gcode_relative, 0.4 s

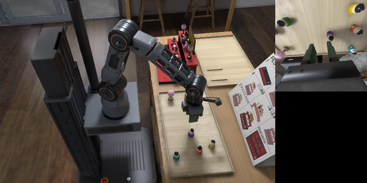R 410 -176 106, 2 1 -100, 7 -100 -1, 34. Base. Camera 175 -831 962, 0 70 -72, 100 -6 -6

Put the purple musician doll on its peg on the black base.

G91 G1 X0.3 Y-30.0 Z-8.1 A0.0 B0.9 C0.2 S34.4
